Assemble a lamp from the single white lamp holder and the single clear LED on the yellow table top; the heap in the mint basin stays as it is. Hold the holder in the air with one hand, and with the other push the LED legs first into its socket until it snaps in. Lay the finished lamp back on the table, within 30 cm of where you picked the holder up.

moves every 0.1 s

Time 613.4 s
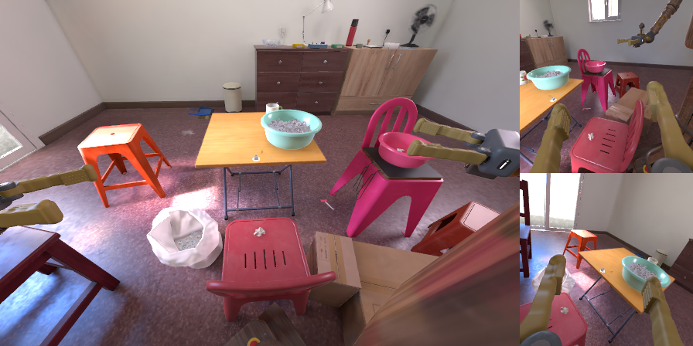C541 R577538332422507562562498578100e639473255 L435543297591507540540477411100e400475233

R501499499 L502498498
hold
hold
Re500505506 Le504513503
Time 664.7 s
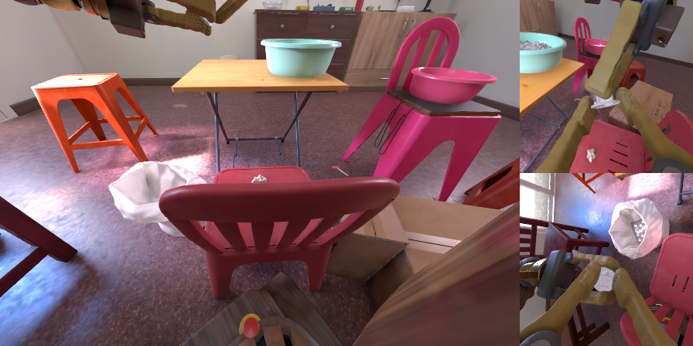C540 R478496348428569512569573495017e549403294 L479499346592520533539461416029e430456256

hold
hold
hold
L496497496
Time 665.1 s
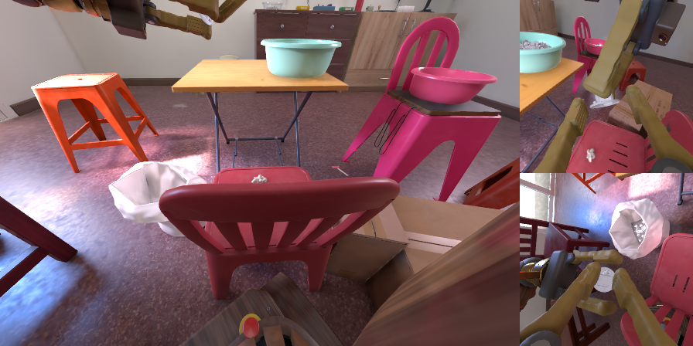C540 R478496348428568512569573495017e549403294 L479499346592521533539461416052e430456256

L489496493
R504498503501499499500 L480494490
R510494512502498499500 L473493487
R513496523505496497500 L471492486
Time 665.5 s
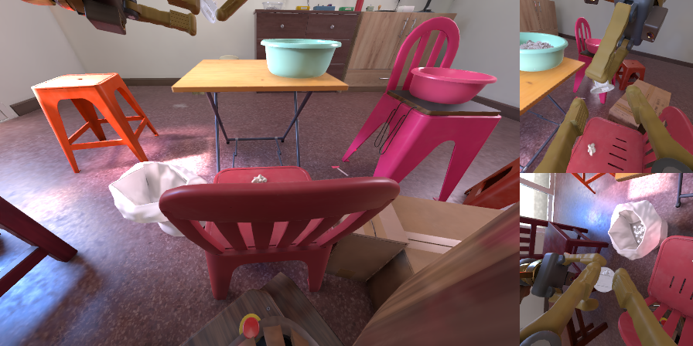C540 R480495350429569512569572497017e548403294 L472497343592521533539461416052e426454254

R511505533510493495500 L473492487
R507515539514490493500 L481494490
R505520543516489492500 L490497494
R504520543517489491500
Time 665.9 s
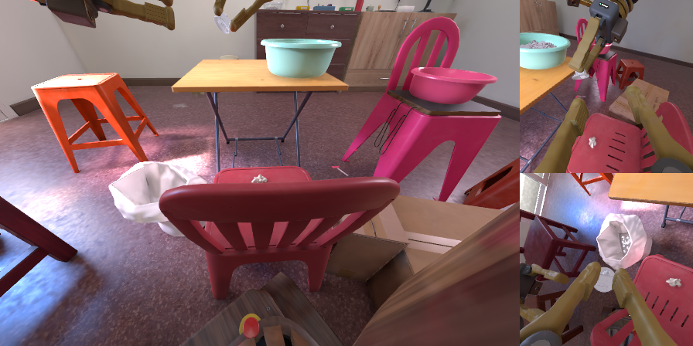C540 R482500365433573515574565517017e545408300 L465496341592521533539461416052e422452251

R504519543517489491500
R504520543517489491500
R505520543517489492500
R505520543517489492500
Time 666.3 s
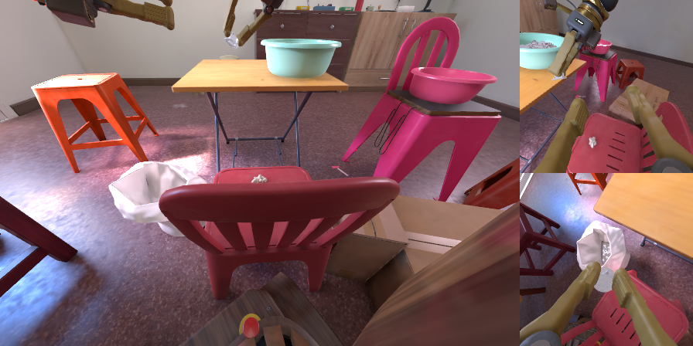C540 R483507380439576521577551540017e540417309 L465496341592521533539461416052e422452251

R504519542517489492500
R504519542517489491500
R504519542517489491500
R504519543517489491500
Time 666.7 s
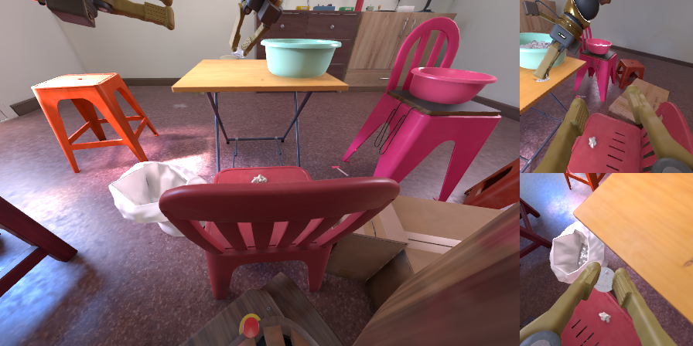C540 R484515396444578528574532559017e537427317 L465496341592521533539461416052e422452251

R504519542517489492500
R505519542517489492500
R505519541517489492500
R505520537515490493500
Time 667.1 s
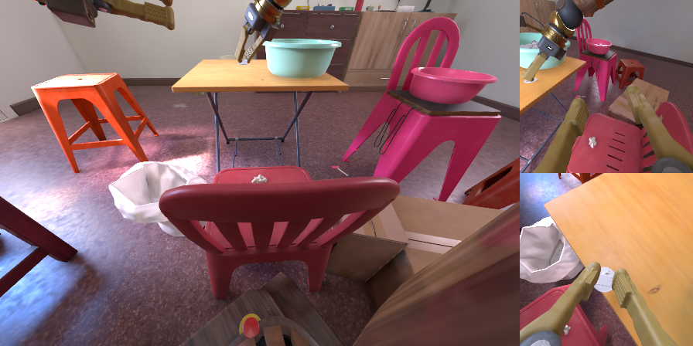C540 R486521409447578534568515572017e534441324 L465496341592521533539461416052e422452251

R504524530513491494500
R503525520509494496500
R502525509506497498500
R502521501
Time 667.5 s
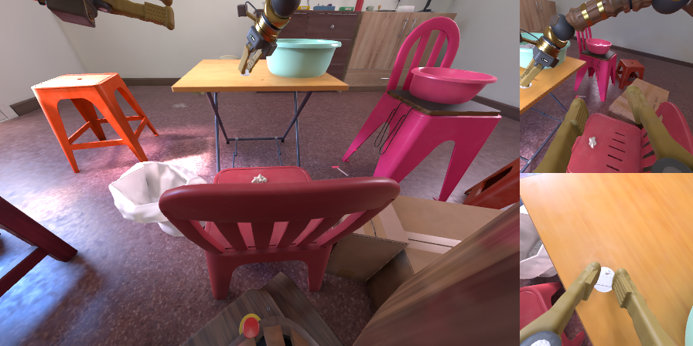C541 R487536416448576538560501580017e535461325 L467501337592521534540461417052e425457247

R502516497
R502511497
hold
hold
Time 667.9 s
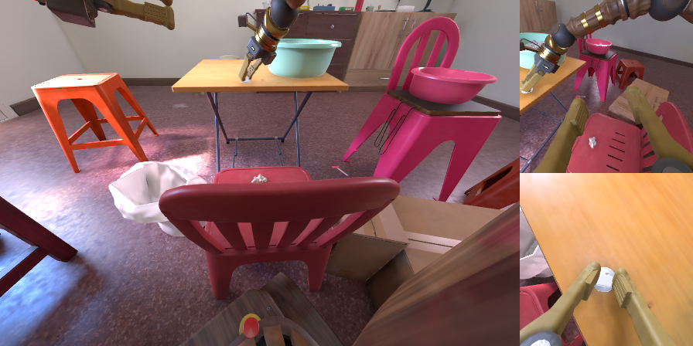C540 R486535419449576540562501579017e533460329 L465496341592521533539461416052e422452251

R503498496500500500500
hold
hold
R502499496
R502499496500500500528
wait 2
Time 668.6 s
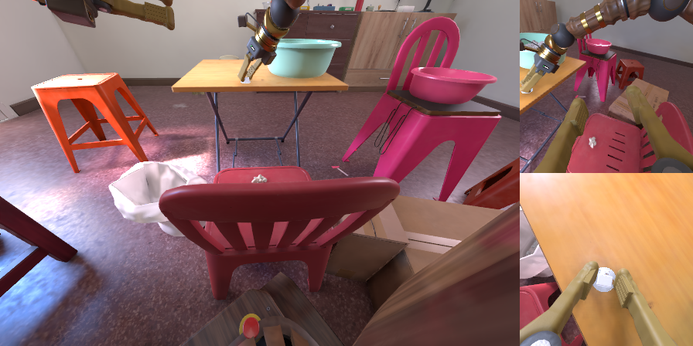C540 R486535419449576539561501579023e533460329 L465496341592521533539461416052e422452251

hold
R503498496
R503492496
R503482496500501500508
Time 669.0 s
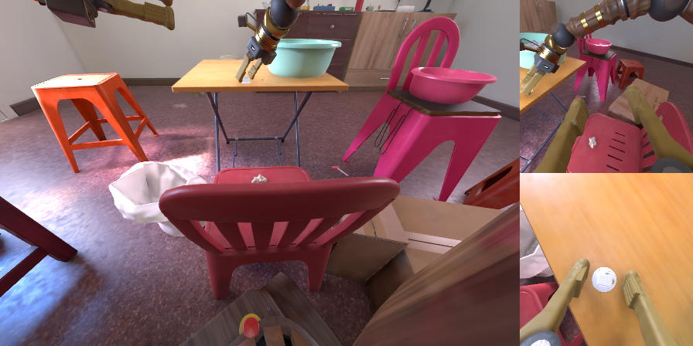C540 R486535419449577539561501579045e533459329 L465496341592521533539461416052e422452251

R507469493
R511459490501500500510
R514458488
R514464489
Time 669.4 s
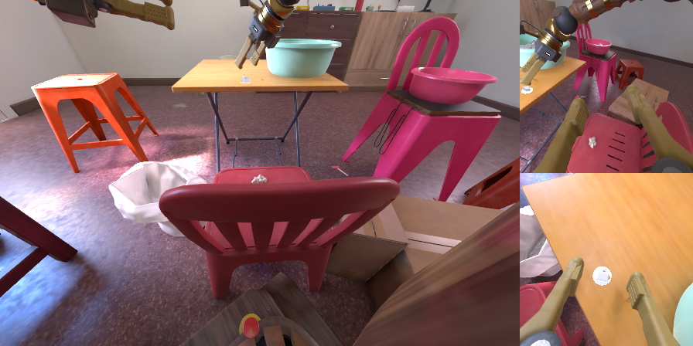C540 R489523417449576540562500579060e536447326 L465496341592520533539461416052e422452252

R509477492
hold
hold
hold
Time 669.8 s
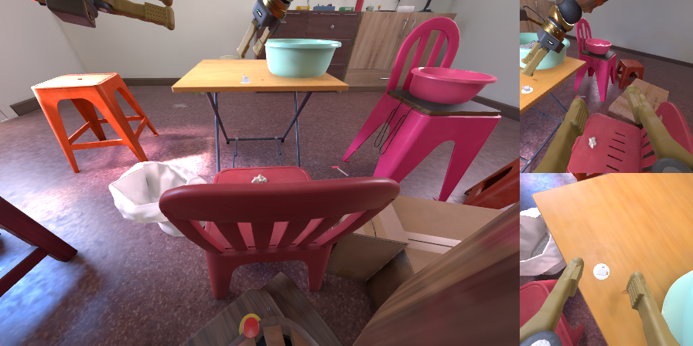C540 R491517415449576540561500579060e537442325 L465496341592521533539461416052e422452252

hold
R502499498
hold
R502499499
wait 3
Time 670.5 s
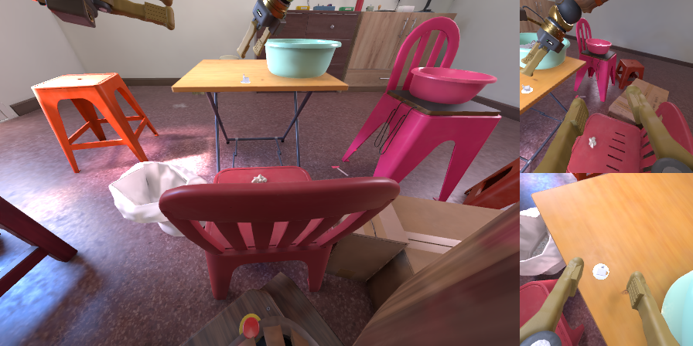C540 R491517416449576539561500579060e537442325 L465496341592521533539461416052e422452251

hold
hold
hold
hold
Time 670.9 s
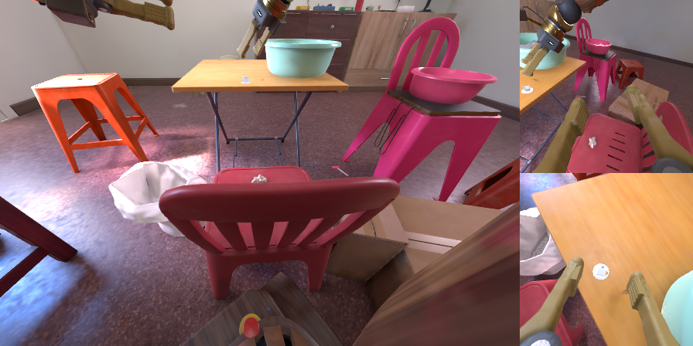C540 R491517416449576539561500579060e537442325 L465496341592521533539461416052e422452251

hold
hold
hold
hold
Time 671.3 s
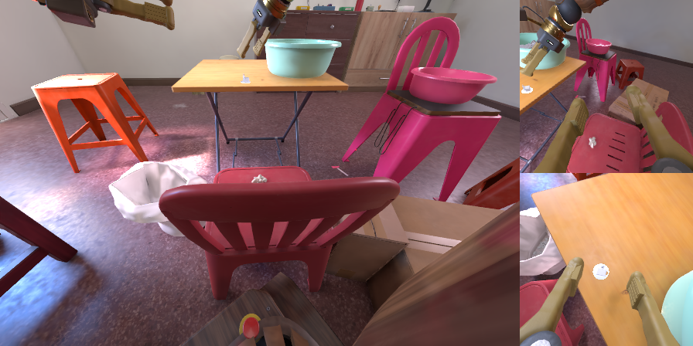C540 R491517416449576539561500579060e537442325 L465496341592521533539461416052e422452251

done
